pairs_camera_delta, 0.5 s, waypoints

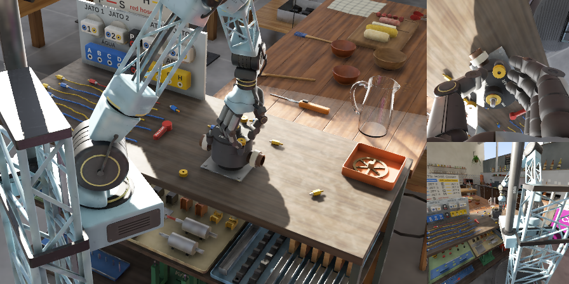R 90 -20 1880, -3 83 55, -89 22 -39, 38, tips 0 -32 176, 30 29 178, 0 30 178, -30 29 178. Base. Camera 2010, 4 -83 -56

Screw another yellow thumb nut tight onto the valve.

position x=+0 y=+6 z=+4 rotation rx=+0.0 ry=+0.2 rz=+0.1 grip=-19 thumb thumb_x=+0 thumb_y=+14 thumb_z=-3 index index_x=+0 index_y=-8 index_z=-1 middle middle_x=+0 middle_y=-10 middle_z=-2 ring ring_x=+0 ring_y=-8 ring_z=-1 | base forward=+0 left=+0 turn_left=+0.0
